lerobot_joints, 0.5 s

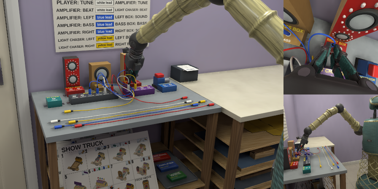R joints 131 4 -14 76 -11 -30 29, 971 -451 65, 38 -30 -88, -53 -85 6, 11. Torso joints 526. Base. Camera 131 739 503, 51 -79 -34, -83 -55 3
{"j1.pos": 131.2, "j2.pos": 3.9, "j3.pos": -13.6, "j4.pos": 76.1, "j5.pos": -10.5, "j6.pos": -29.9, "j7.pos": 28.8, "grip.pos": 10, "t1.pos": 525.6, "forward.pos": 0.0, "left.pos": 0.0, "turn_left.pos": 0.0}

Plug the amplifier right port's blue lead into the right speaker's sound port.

{"j1.pos": 130.1, "j2.pos": 4.2, "j3.pos": -13.4, "j4.pos": 76.1, "j5.pos": -10.4, "j6.pos": -29.3, "j7.pos": 28.8, "grip.pos": 0, "t1.pos": 525.1, "forward.pos": 0.0, "left.pos": 0.0, "turn_left.pos": 0.0}
